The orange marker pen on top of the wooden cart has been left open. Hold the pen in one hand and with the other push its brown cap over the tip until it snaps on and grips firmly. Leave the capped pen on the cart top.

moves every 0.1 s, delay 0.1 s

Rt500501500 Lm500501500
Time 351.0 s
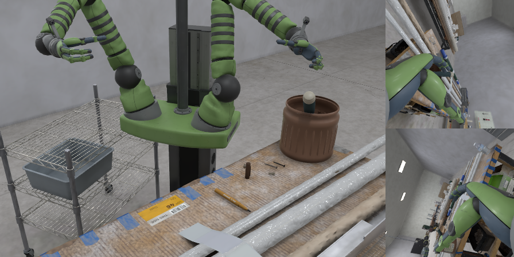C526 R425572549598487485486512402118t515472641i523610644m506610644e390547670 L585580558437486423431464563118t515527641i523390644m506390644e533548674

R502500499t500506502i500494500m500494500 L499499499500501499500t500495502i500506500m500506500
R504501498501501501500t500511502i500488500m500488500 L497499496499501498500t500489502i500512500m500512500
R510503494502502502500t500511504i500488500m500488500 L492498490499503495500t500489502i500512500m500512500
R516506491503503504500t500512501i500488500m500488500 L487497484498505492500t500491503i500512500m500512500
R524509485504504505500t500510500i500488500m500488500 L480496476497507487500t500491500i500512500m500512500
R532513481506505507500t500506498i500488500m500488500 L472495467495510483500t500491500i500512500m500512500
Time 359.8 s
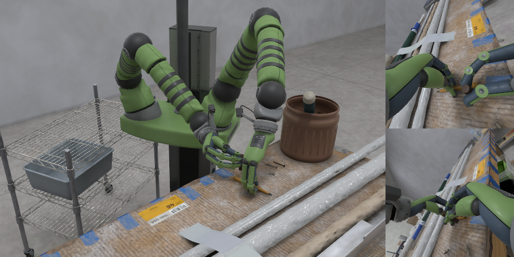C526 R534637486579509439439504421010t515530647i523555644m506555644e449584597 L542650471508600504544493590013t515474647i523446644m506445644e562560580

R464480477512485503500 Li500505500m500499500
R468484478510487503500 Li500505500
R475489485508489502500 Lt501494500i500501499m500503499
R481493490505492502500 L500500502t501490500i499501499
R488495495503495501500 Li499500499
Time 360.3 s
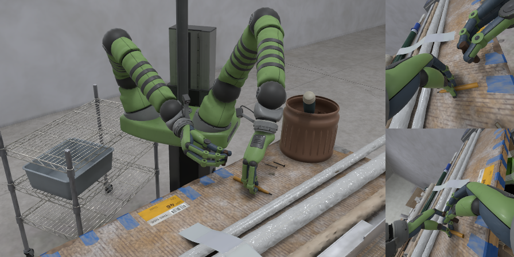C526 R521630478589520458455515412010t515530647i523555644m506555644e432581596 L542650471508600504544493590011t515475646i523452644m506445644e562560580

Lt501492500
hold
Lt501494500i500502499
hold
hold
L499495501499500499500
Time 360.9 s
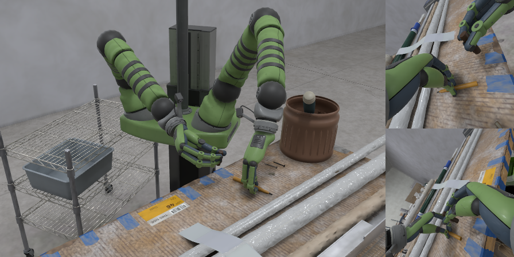C526 R518630477590522462459517411010t515530647i523555644m506555644e428582595 L543650471508600505544492590009t515472646i523450643m506446644e562560580

L500491502497501498500
Rt501513499i498493497 L500485503494503496500
L501481504491505494500t500493500i499504499m500503499
L503480505487507491500
L504481505484508490500t500491500i499505498m500504499
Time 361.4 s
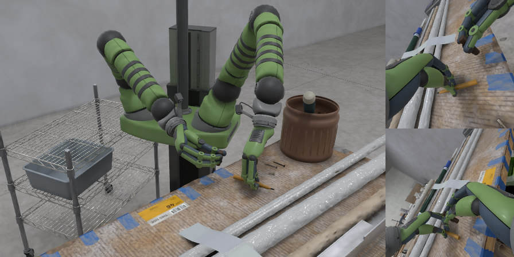C526 R518630477590521462459517411010t515530647i522555644m506555644e428582595 L543646471512599498546496589008t515471646i523450644m506446644e562559583

L505487505485508490500
L504491504489506492500t500489499i499506497m500504498
L502495503493504495500t501488499i498507497m500505497
hold
Lt501486499i498508497m500506498
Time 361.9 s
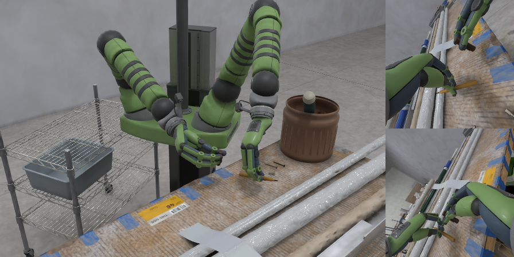C526 R518630477590521462459517411010t515530647i522555644m506555644e428582595 L545642471522595480554505584007t515471646i523450643m506447644e563554590

Lt501485499
Lt501484499i498510496
Lt501483499m499507497
L500496501
L500491502498500499500
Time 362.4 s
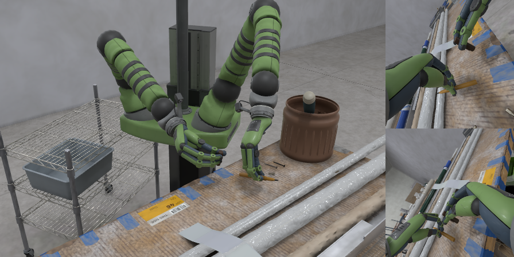C526 R518630477590522462459517411010t515530647i522555644m506555644e428582595 L546642471522595479554506584006t515470646i523451644m506447644e563554591

R499497501501499500500 L502486502496501497500
R498495501501498500500 L504482503492503495500
R498491499501496500500 L508483504488504492500
R497488498501495500500 L513487505484506490500
R497486498502495500500 L514493505483506490500
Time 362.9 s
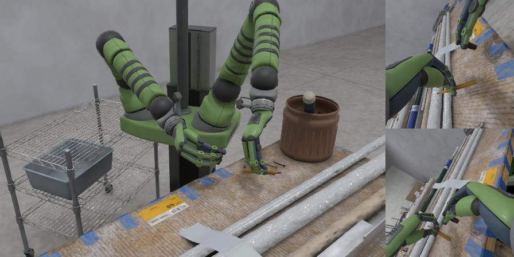C526 R518628476591522465461518410010t515530647i522555644m506555644e427583595 L548637471527591470557510581006t515470646i523451644m506447644e563552594

R498488498501496500500 L511497505486505491500
R498490499501497500500 L506500504489504493500
R498492499501498500500 L503500504491503494500
R497492499501498500500 L502501504492503495500
R498491500501498500500 L501501504492503495500
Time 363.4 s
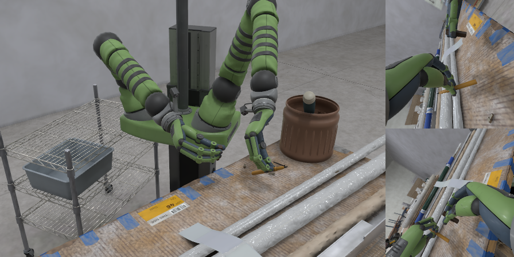C526 R517624475593523470465520408010t515530647i522555644m506555644e424584594 L552636471534581452564517575006t515470646i523451644m506447644e561550600

R498490499501497500500 L498501504491503494500
R498489499501496500500 L495501504490503492500
R498489499501496500500 L492500505488503491500e473495500
R497486498501496500500i500493497m500493496 L487500506486502489500e469496499
R497484497501495500500 L481500507483502487500e461497496
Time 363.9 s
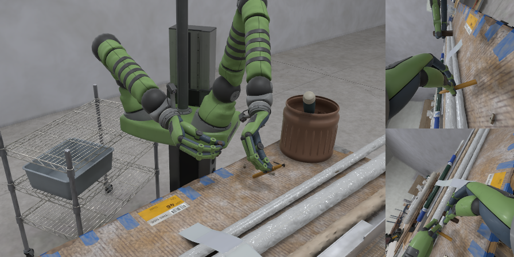C526 R517621475594523475469522407010t515530647i522555644m506555644e423585593 L551636472538571440569521569006t515470646i523451644m506447644e553547601

R497482496502495500500 L474500507481502484500e450498493
R496481496502494500500 L468499508480502483500e441501491
R496481496502494500500 L463499508480502482500e433505489
R496481496502494500500 L460499509480502482500e428510488
R497482496502494500500 L458499508480502482500e424516486
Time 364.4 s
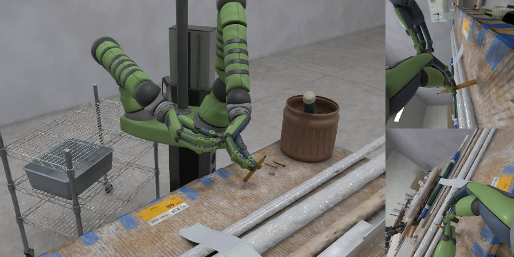C526 R516614473595524482477524406010t515530647i523555644m507555644e423587592 L540635473548544424576523561006t515470646i523451644m506447644e535547599

R498483496502494500500 L457500508480502483500e423522485
R502487497502494500500 L459502507481502484500
R505491497502494500500 L462504506483502485500
R507496498502494500500 L468506506486501488500
R509501498501495500500 L475507505488501490500
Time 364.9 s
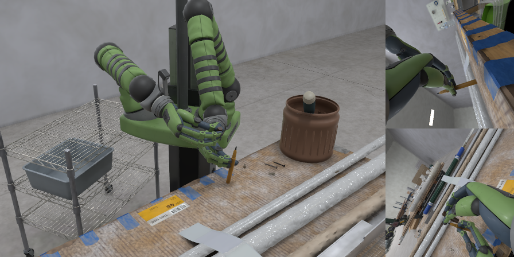C526 R516609471597525491485527405010t515530647i523555644m507555644e426592589 L524634475552512415582520553006t515470646i523451644m506447644e506554594

R508503499501497500500 L482508504491501493500
R507504500501498500500 L487509503494501495500
R505504501 L492508502496500497500
R504503501500499500500 L495507502498500498500
R503501501
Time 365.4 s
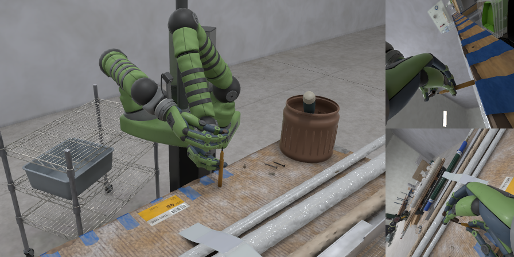C526 R519611471597525496488529405010t515530647i523555644m507555644e430597586 L518637476552498414584519551006t515470646i523451644m506447644e493563590

hold
R501500502
hold
hold
hold
R500500501
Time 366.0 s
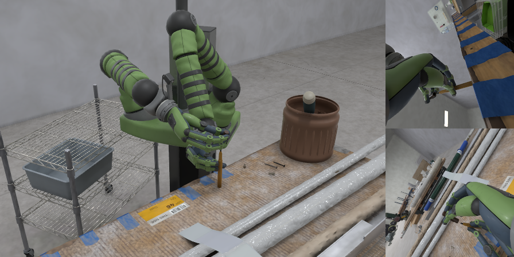C526 R520611471597525496489528405010t515530647i523555644m507555644e431598586 L517637476552497414584518550006t514470646i522451644m506447644e491564589

R500502502499500499500
R501504503498500498500
R500505503
R500505503
R499504502
R499503502
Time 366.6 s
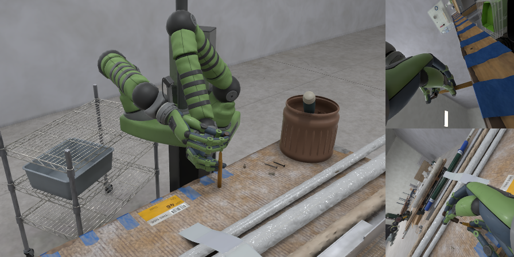C526 R520613471597523496489527404010t515530647i523555644m507555644e429598586 L517637476552497414584518550006t514470646i522451644m506447644e491564589

R499502502
R499501504
R498500504
R498499505
R497500505497500499500
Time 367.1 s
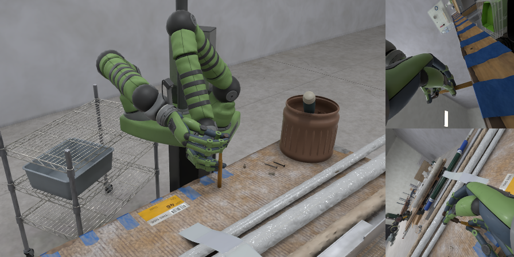C526 R520614472597523496489527404010t515530647i523555644m507555644e427598586 L517637476552497414584518550006t514470646i522451644m506447644e491564589

R497501505493500496500
R497503506489499493500
R497504506485499491500
R497504507483499489500
R497505507481500488500
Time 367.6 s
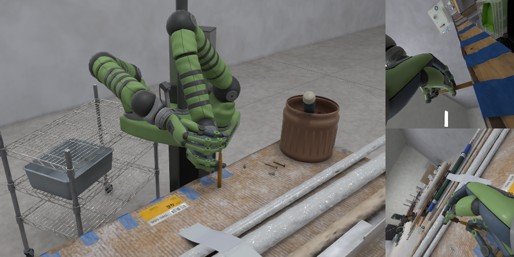C526 R519615473598517494491518402010t515530647i523555644m507555644e419601585 L517637476552497414584518550006t514470646i522451644m506447644e491564589

R496505506482500488500
R496505505484500489500
R496505503488500492500
R497506501
R499506501t502512499i499494498m499492496 Lt503483499m500508496
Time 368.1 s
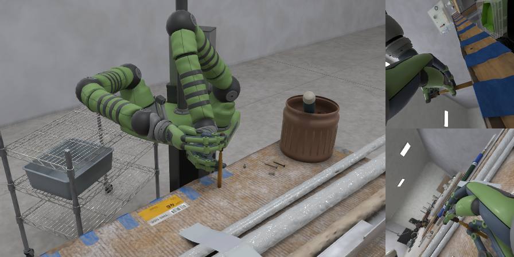C526 R518616475600502492492496400010t515530647i523555644m507555644e407624580 L517637476552497414584518550006t514470646i522451644m506447644e491564589

R500506501
hold
R500502501
hold
Rt501510500i499495498m500493497
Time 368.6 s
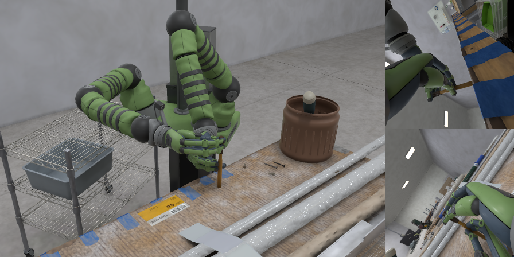C526 R518618475600500492492493401010t516530646i524556644m506555644e407630579 L517637476552497414584518550006t514470646i522451644m506447644e491564590

Rt501509500
Rm500494497
hold
Rt501511499i499494498m499493497
R501500502
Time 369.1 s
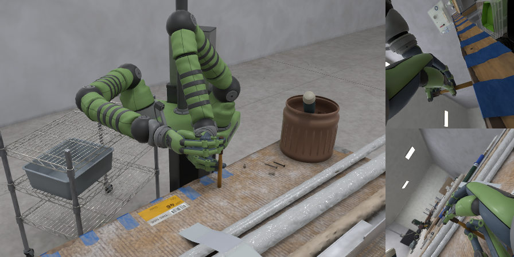C526 R518618475600499492492493401011t516530647i523556644m506555644e407630579 L517637476552497414584518550006t514470646i522451644m506447644e491564590

Rt500512499
Rt500511500
Rt500509500i499495498m500494497
R500499501t501508500
hold
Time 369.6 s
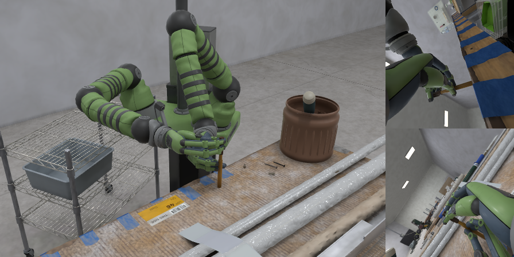C526 R518619475600500492492493401011t516530647i523556644m506555644e407630579 L517637476552497414584518550006t514470646i522451644m506448644e491564589

Rt500509500
Rt500514499i498492497m500492496
R500503501t501527497i497485494m500489495
R500507501t502535494i497481491m500487493
R500510501m499486493
R500511501t503535494i497480491m499485493
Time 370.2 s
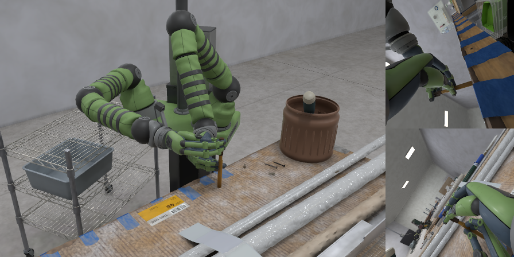C526 R518620475600500492492494401009t515531647i523555644m506555644e407631579 L517637476552497414584518550006t514470646i522451644m506448644e491564589

R500511501
R500511501
R500510501
R500510501
R500512501
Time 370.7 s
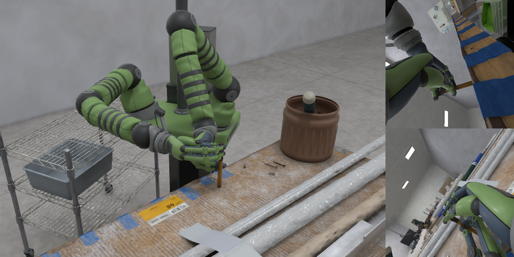C526 R518623475600499492492494401008t516532647i523556644m506555644e406634579 L517637476552497414584518550006t514470646i522451644m506448644e491564589

R500513500
R501514500t501535493i496478489m499486493
R501514500
R501514500
hold
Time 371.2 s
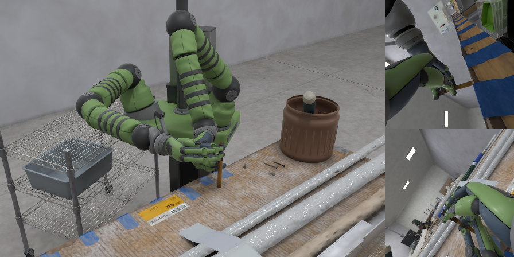C526 R518624475600498492492493401008t518533647i524556644m507555645e406637579 L517637476552497414584518550006t514470646i522451644m506448644e491564589

hold
hold
R501506500
R501500500
R501497500
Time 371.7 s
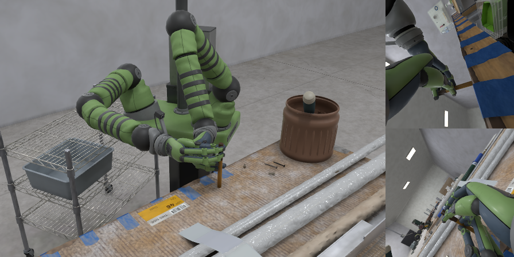C526 R518624475600498492492493401008t519533647i524556644m507555645e406637579 L517637476552497414584518550006t514470646i522451644m506448644e491564589

R501495501
R501496501
hold
hold
Rt502534493
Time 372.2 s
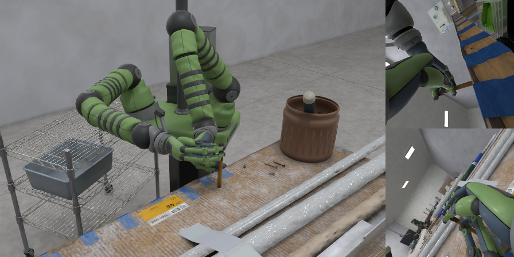C526 R518624475600499492492494400008t517533647i524556644m506555645e406634579 L517637476552497414584518550006t514470646i522451644m506448644e491564589

hold
hold
Rt501518499i498489496m500493497
Rt500500501i500500501m500499500
Rt500499501i500501500m500501500
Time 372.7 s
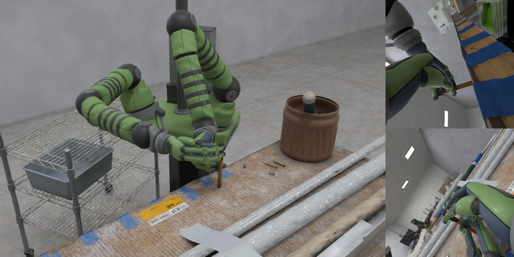C526 R518624475600500492492494400009t517532646i524556644m506555645e406634579 L517637476552497414584518550006t514470646i522451644m506448644e491564589

Rt500499500i500502499m500502499
Rt500499500i500502499m500502499
Rt500498500i500503500m500503500
Rt499490500i500508500m500507500
Rt499487500m500507500
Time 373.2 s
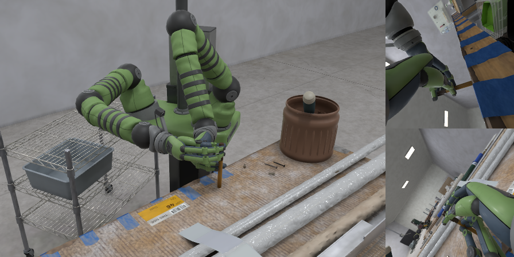C526 R518623475600499492492494401017t516528647i524560644m506559644e406634579 L517637476552497414584518550006t515470646i522451644m506448644e491564589

Rt499490500i500504500
Rt499496500
hold
Ri499499500
R497499502
R493498502
R484497502
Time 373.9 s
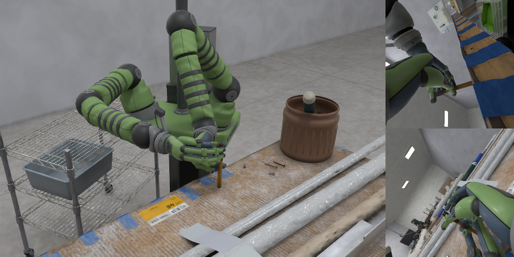C526 R518623475600500492492494401033t515517647i523565644m506565644e406634579 L517637476552497414584518550006t515470646i522451644m506448644e491564590

R473495503
R461491503 L500499501
R449484504 L500496501502500502500
R445479504 L501492500505499504500
R448479504 L503489499508498506500t502482499i499508496
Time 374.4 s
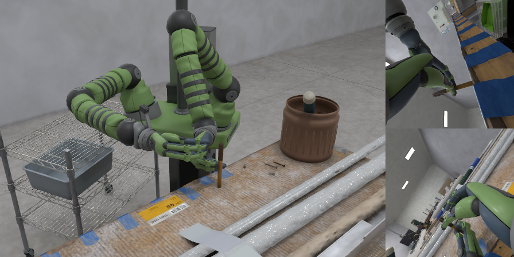C526 R505620475600499492492493401033t515517647i523564644m506565644e397632582 L517637476552499414584518551006t515470646i522451644m506448644e492564590

R457482503 L504487498512498508500
R468487503 L506488497516497511500
R480492502 L508489495518497513500
R490495502 L509490495520496515500
L510492494520496515500
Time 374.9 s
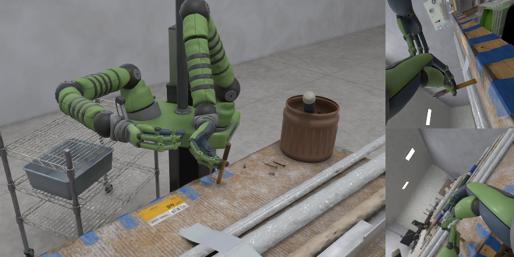C526 R490615476600500492492493401033t515517647i523564644m506565644e387627586 L520634474554521418580519557006t515470646i523450643m506448644e503554597

L510493494521496515500
L511494493521496515500
L510495493521496515500
L511497493521496515500
L510498493520496515500
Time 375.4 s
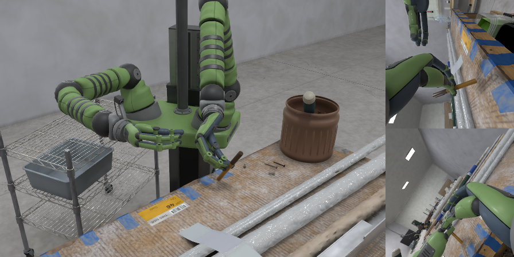C526 R489614476600500492492493401033t515517647i523564644m506565644e386627587 L523634472550554432572516567006t515470646i523450644m506448644e520548601

L511499492520496515500
L511500492520496515500
R499499501 L512500492521496515500
L512501492521496515500
L512502492521496515500
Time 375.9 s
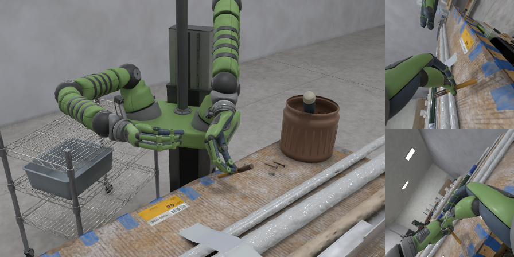C526 R489614476600500492492494401033t515517647i523564644m506565644e386627586 L527636469540579454566510575006t515470646i523450644m506448644e531548597

L512504491520496515500
R500499502 L512506491520496515500
L511509491520496515500
L511511492519496514500
L510513493518497513500
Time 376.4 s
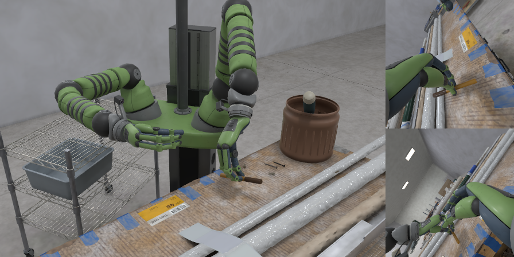C526 R489614476600500492492494401033t515517647i523564644m506565644e386627587 L531640467524595482560500580006t515470646i523450644m506448644e539553587

L508514495515497511500
L506514496512498509500
L504514497509498507500
L503514498506499505500
L502511500504499503500
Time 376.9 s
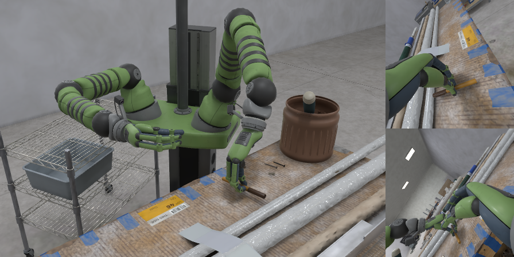C526 R489615476600500492492494401033t515517647i523564644m506565644e386627587 L533646465512599501558492581006t515470646i523450644m506448644e540560575

L501508501
L500505501
hold
hold
hold
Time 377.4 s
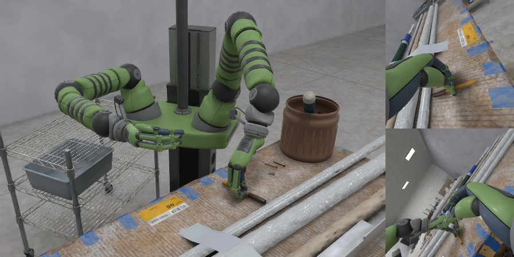C526 R489614476600500492492494401033t515517647i523564644m506565644e386627587 L534649465510599504557491582006t515470646i523450644m506448644e541562572

hold
Lt500491499i499504498m500504498
Lt500499500i500501500m500501500
Lt500501500i500499500m500499500
Lt500502500i500498500m500498500
Lt500502500m500498499
Lt500503501i500497500m500497500
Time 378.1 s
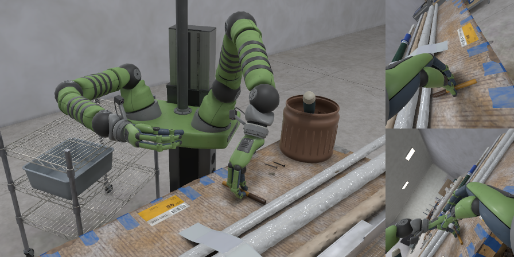C526 R489615476600500492492494401033t515517647i523564644m506565644e386627587 L534649465510599504557491582009t515472646i523449644m506446644e541562572

Lt500509500i500491500m500492500
Lt500509500i500489500m500492500
hold
hold
hold
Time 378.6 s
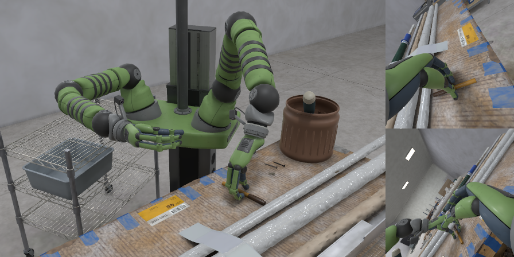C526 R489615476600500492492494401033t515517647i523564644m506565644e386627587 L534649465510599504557491582028t515481647i523438644m506438643e541562572

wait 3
L499496502
L499493503e496500500
L499485505e496497503
L500477507e498494507
L500470515e501488516
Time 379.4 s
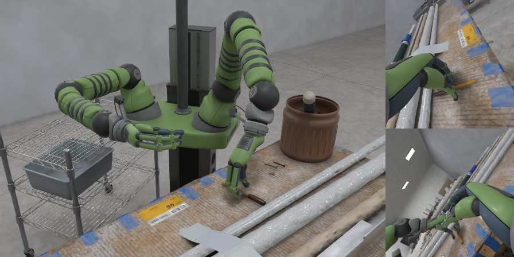C526 R489615476600500492492494401033t515517647i523564644m506565644e386627587 L534647465510599504557491582030t515481647i523437644m506437643e540562573

L500466527
L500466535
L500468536
L500474530
L500481521
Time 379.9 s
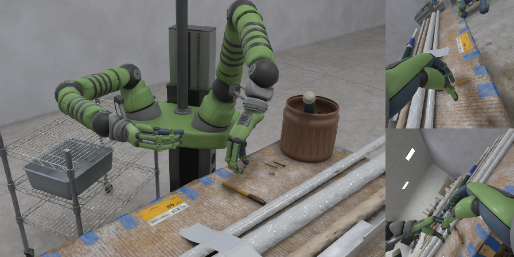C526 R489614476600500492492493401033t515517647i523564644m506565644e386627587 L534635476510599503557492582030t515481647i523436644m506437643e543554584

L500487514
hold
hold
hold
hold
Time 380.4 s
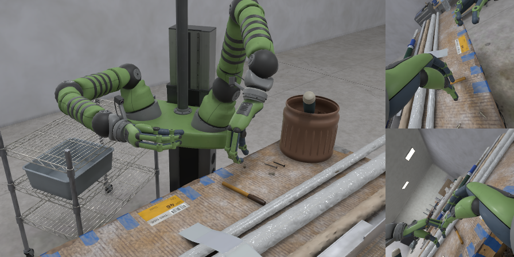C526 R489615476600500492492494401033t515517647i523564644m506565644e386627587 L534631480510599504557491582030t515481647i523436644m506437643e545551590

hold
hold
hold
hold
hold
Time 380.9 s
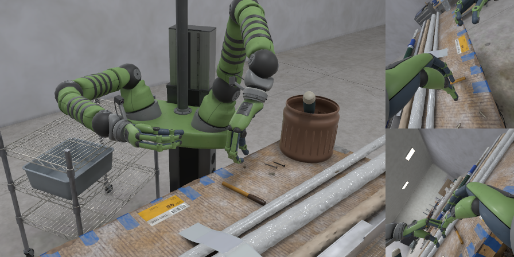C526 R489615476600500492492494401033t515517647i523564644m506565644e386627587 L534631480510599504557491582030t515481647i523436644m506437643e545551590

hold
hold
hold
hold
hold
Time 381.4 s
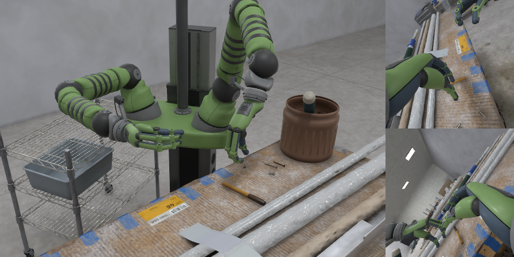C526 R489615476600500492492494401033t515517647i523564644m506565644e386627587 L534631480510599504557491582030t515481647i523436644m506437643e545551590

done
